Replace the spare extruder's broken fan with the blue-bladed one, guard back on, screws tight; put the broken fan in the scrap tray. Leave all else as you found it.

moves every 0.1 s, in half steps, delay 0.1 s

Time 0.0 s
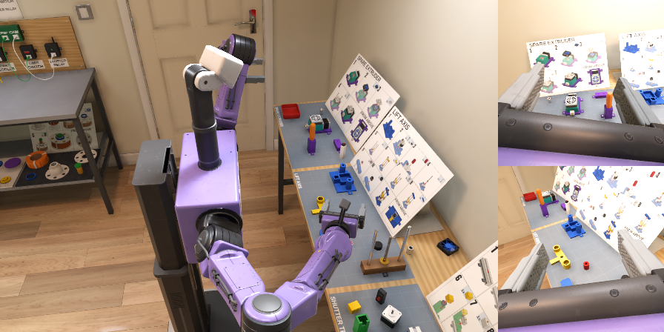C540 R563724459534524591594489468094e500683343 L507691620599512508505527404094e487640553

hold
R500494500 L500494500
R500480500e500480500 L500480500e500482500
R500462500e500462500 L500462500e499462498
R500444500e498444501 L500444500e499446498
R500434500e497436502 L500434500e497440495
R500434500e497436502 L500434500e498440497
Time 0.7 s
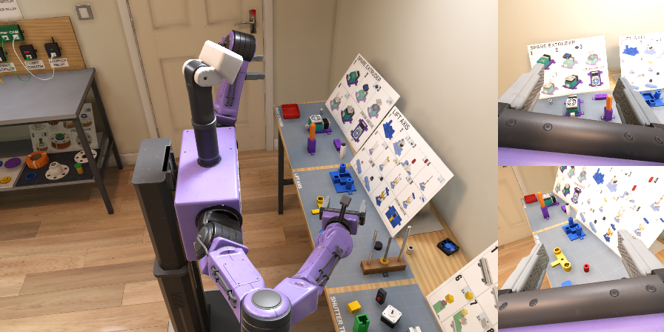C540 R563719459534524591594489468094e500678344 L507687620599512508505527404094e487635553

R500442500e500442500 L500442500e500442500
R500460500e503458498 L500460500e502452508
hold
L500492500
hold
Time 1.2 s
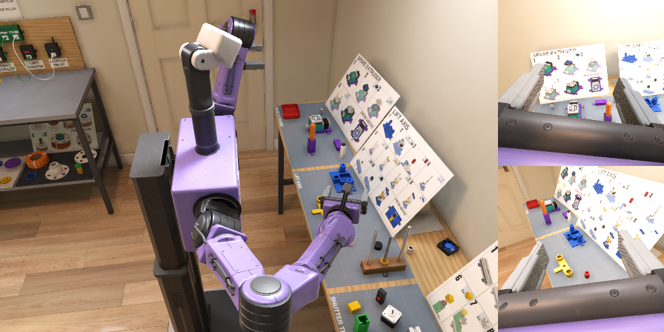C540 R563709459534524591594489468094e500668344 L507677620599512508505527404094e487625553

hold
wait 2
L505502502497500499500
L518506504494500501500
L533512507489500501500e503500501
L551520508485500502500e503500501
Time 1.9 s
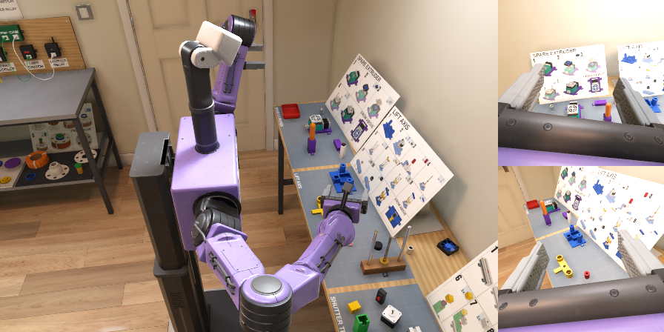C540 R563709459534524591594489468094e500668343 L508677620599512508505526404094e487625553

L568528508480500502500e500500500
L585538505475502505500e503502501
L602546502473502508500e504502500
L617556496471502514500e506502499
L632566486471502518500e508502498
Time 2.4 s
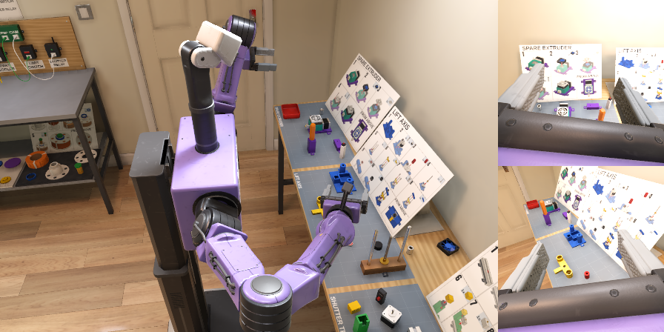C540 R563709459534524591594489468094e500668343 L521682621599515505503513401094e488625554

L643576473472502525500e509502495
L650582457475504530500e510502494
L654588439480504534500e511502491
L654588423486506537500e510500490
L652586408495506540500e509500488
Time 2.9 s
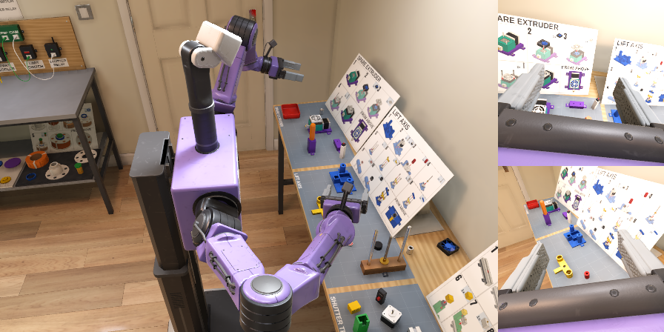C540 R563709459534524591594489468094e500668343 L548696616596530499500495400094e489626554

L645578394503508542500e508498486
L639568384509508541500e508498486
L631554378509502536500e508498486
R499500498 L623542376503492530500e509500488
L612530373498484524500e509500491
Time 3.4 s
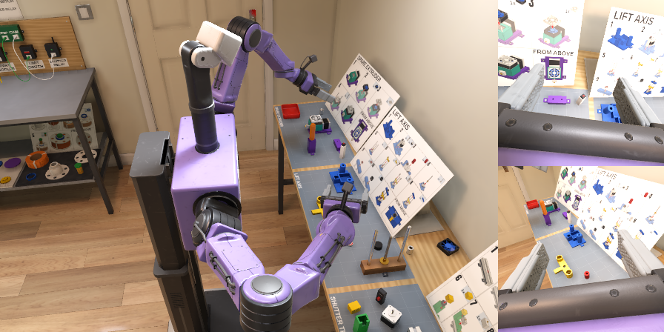C540 R563709459534524591594489468094e500668343 L577712597585553495497494400094e491626552

L597520370496478521500e508500493
L580510368495478519500e506500494
L564500368495478516500e505500493
L549492374497480515500
L535486382498482513500
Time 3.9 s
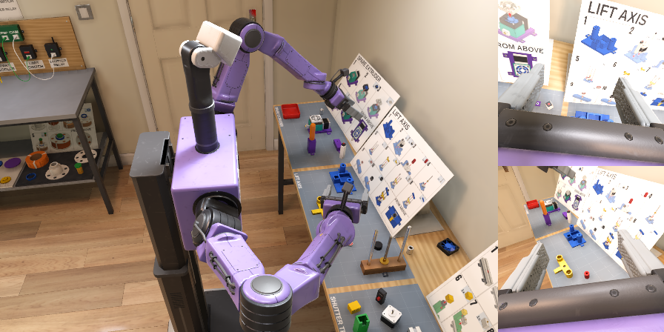C540 R563709459534524591594489468094e500668343 L596716573576565503511492401094e493626550

L525482392499484510500
L514480405499486507500e504498486
L509480417499488507500e502498492
L503482432498490505500e500500500
L501484449498492505500e501500502
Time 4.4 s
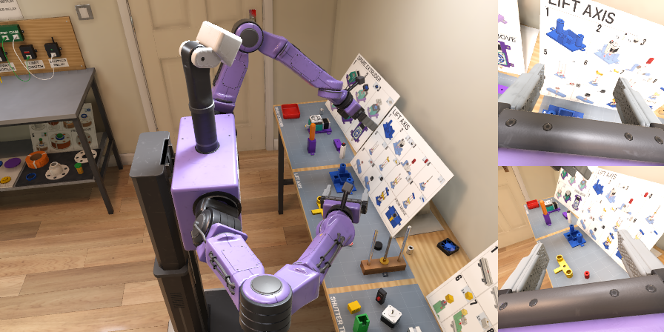C540 R563709459534524591594489468094e500668343 L601713552571570511522493403094e494626549

L499490466499494503500e501500502
Le501500502
hold
hold
L499500498
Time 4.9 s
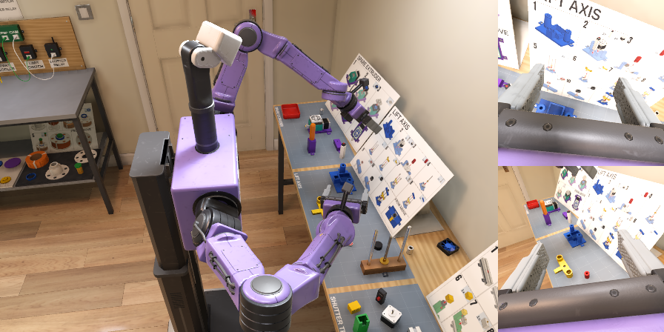C540 R563709459534524591594489468094e500668343 L601711545569571513526493404094e494626549

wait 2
B500500499
B501500492
B502500480
B503500466
L503500496 B504500454
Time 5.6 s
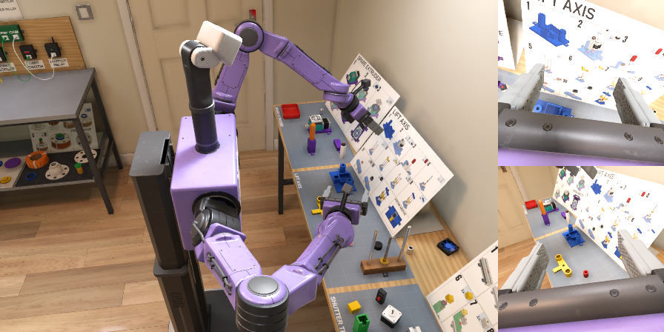C540 R563709457536524590593489466094e498668342 L603711542569571512524493403094e496626548

R500500496 B506500444
L502500495 B507500435
B507500428
R499500498 B507499422
B508499420
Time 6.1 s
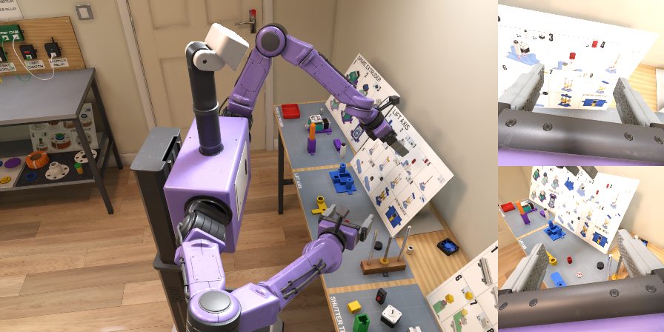C540 R562709433553524581584489447094e474668335 L618711508570572497503493400094e515626537

B508499419
B508499421
B507499424
B507499430
B506500438
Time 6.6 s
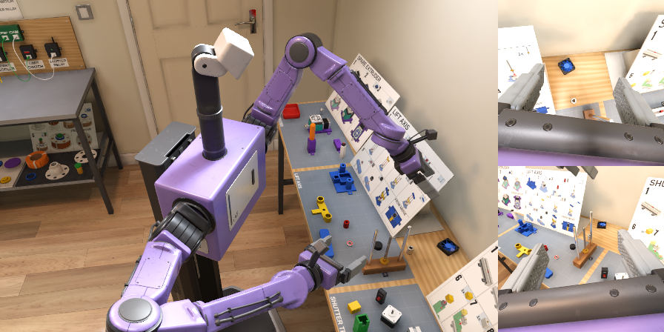C540 R551709403574524562566489426094e439668334 L627711459566572478475493403094e536626516

B505500448
B504500459
L500498504 B503500470
R502500503 B502500483
hold
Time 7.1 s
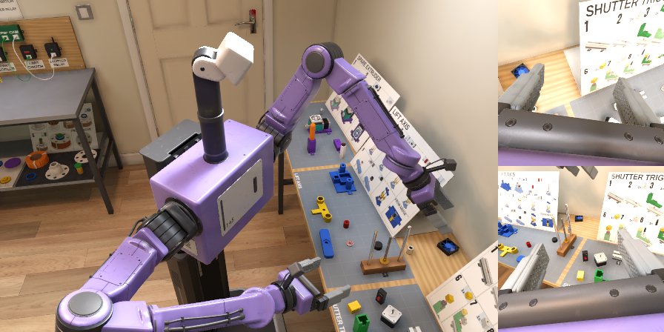C540 R541709386584524548552489415094e418668338 L625711428561572466458493409094e546626500

L501500506
hold
hold
hold
hold
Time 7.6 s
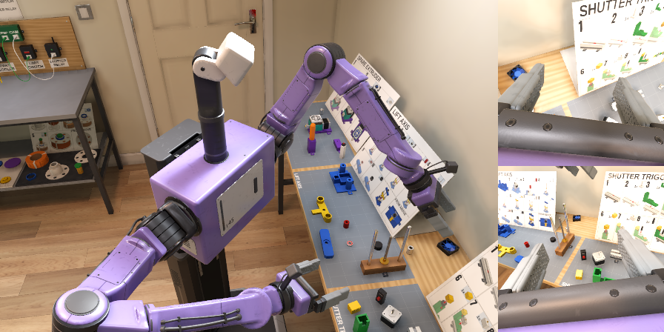C540 R540709386585524547551489415094e417668339 L625711427561571466458493410094e546626499

hold
L497506499501500502500
L493516495505498504500e518510504
L486530492508496507500e533520507
L482540489510492510500e551530513
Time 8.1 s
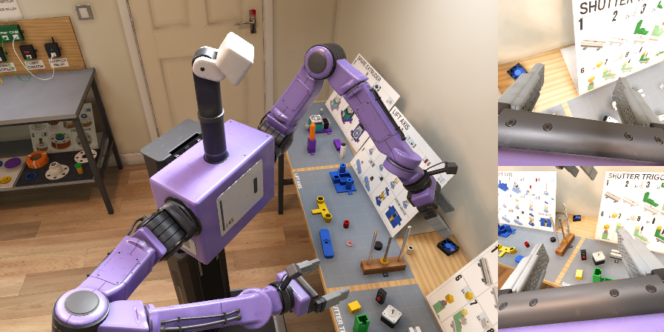C540 R540709386585524548551489415094e417668339 L625712427560573467458493410094e547626500

L480546488513488511500e563542515
L480544493513482511500e573552521
L483540498513476511500e582564528
L490530510510470510500e583576534
L499520523509462511500e582586541
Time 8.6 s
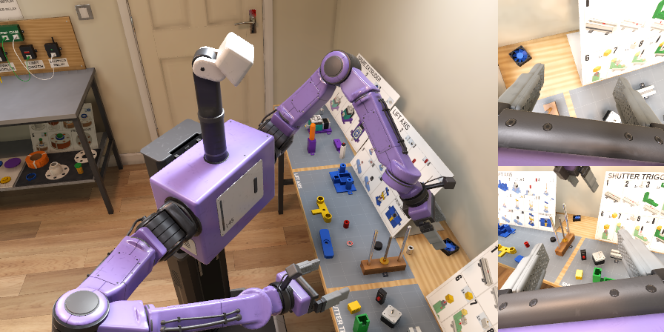C540 R540709385585524548551489415094e417668339 L621720425557579479468499405094e558634503

L510508543506452510500e576592547
L518500561503444510500e569596551
L526492579500436509500e557594553
L527490593499434510500e545590555
L526490600499432510500e535584554
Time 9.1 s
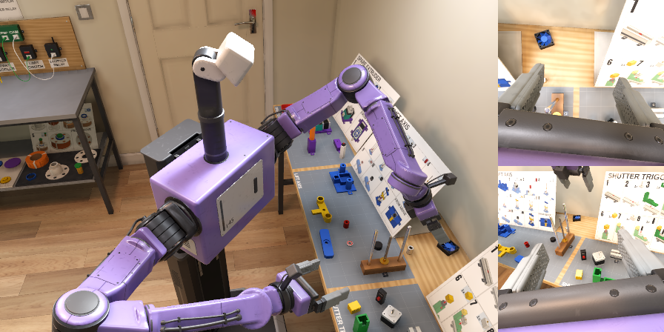C540 R540709385585524548551489415094e417668339 L623721434555583501501500400094e573651512

L521492598499436510500e525572548
L517496591498442508500e517562543
L511498577498452508500e510546534
L506498556498466505500e505532525
L502498533500480504500
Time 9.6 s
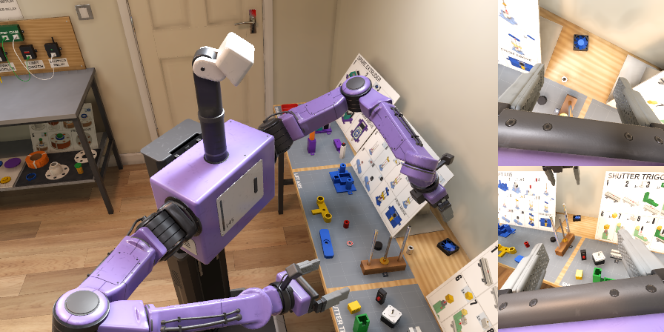C540 R540709386585524548551489415094e417668339 L627720452546587519539499408094e578665521

L500498516501490502500
hold
hold
hold
L507514501500500500472
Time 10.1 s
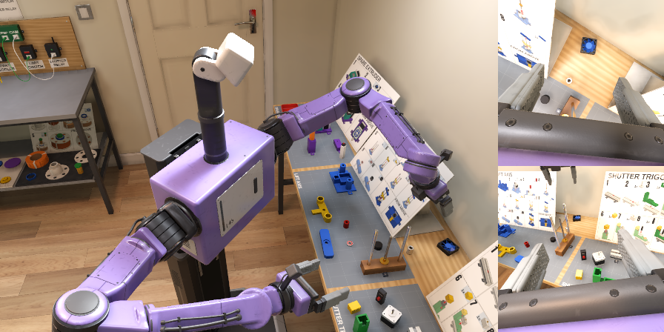C540 R540709385585524548551489415094e417668339 L627720455543587522545500410094e578667523

L516528500
L532556500
L547578501
L558598505
L561606507
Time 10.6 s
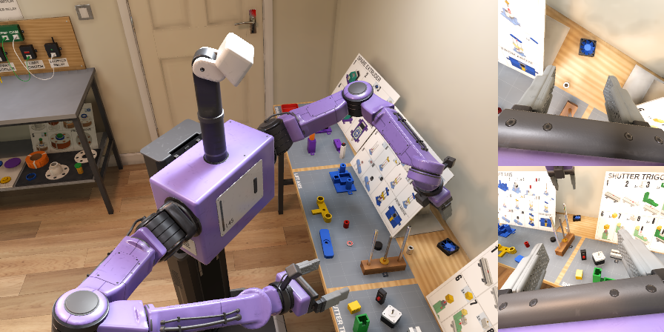C540 R540709386585524548551489415094e417668339 L632728455543588522545500411066e579670522

L558608509
L554608511
L550604511
L548600512
L545590511
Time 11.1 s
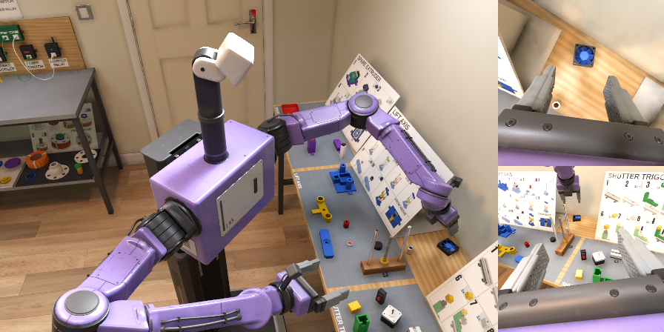C540 R540709386585524547551489415094e417668339 L643749457543588522545501411066e582678517

L541582512
L538576511
L538572511
L533564509
L526552506
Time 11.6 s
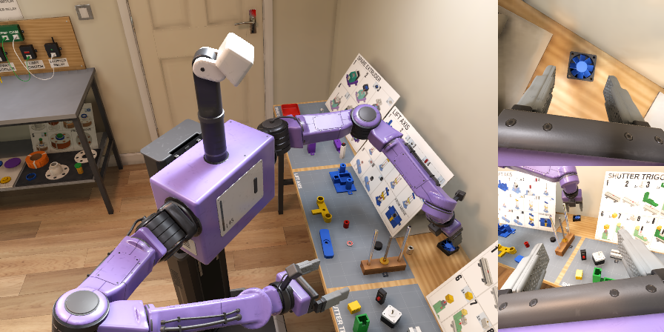C540 R540709386585524547551489415094e417668339 L651764459543588522545501411066e584686513

L516534505
hold
hold
hold
hold
L508512502500498500497
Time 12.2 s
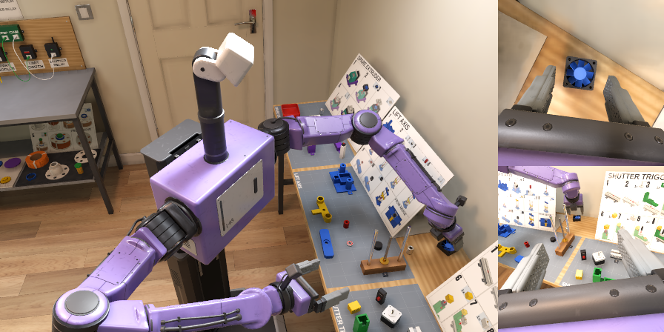C540 R540709386585524548551489415094e417668339 L654770460543587522545500411066e584690511

L515524506500496500500
L517538506
L516544507500496500500
L513544507
L509540504
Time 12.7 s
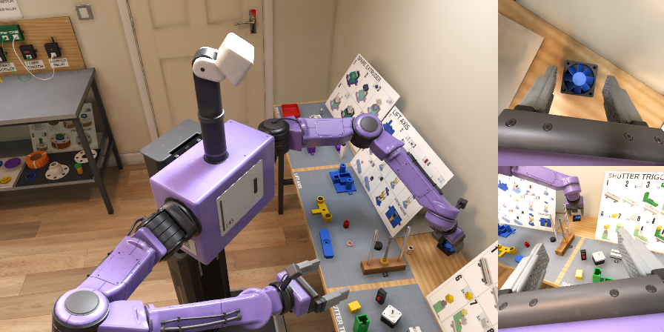C540 R540709385585524548551489415094e417668339 L656775461543588523546500411063e585692508

L505528504
hold
hold
hold
hold
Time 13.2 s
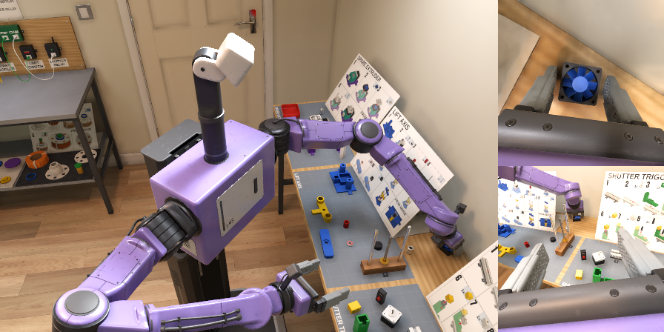C540 R540709386585524548551489415094e417668339 L657780461543587523547500412063e585695507

L500500500500500500460
L500500500500500500460
L500500500500500500460
L499500498500500500490
L499500498500500500490
L500500500500500500490
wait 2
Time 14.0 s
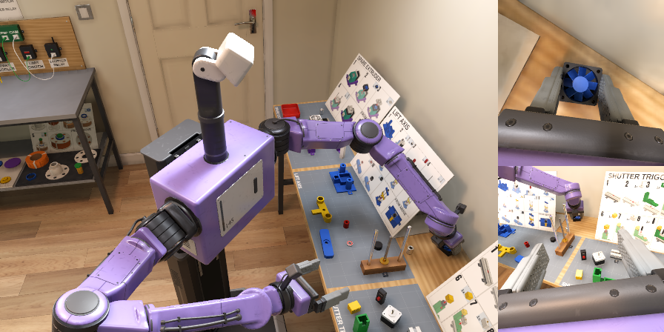C540 R540709386585524548551489415094e417668339 L657780461543587523547500412049e585695506

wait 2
R515504485501512511500 L497484499
R527510471502526520500 L494470497
R537512459504536528500 L488450495
R536514457505542529500 L480436493
R532512459506542531500 L472424491
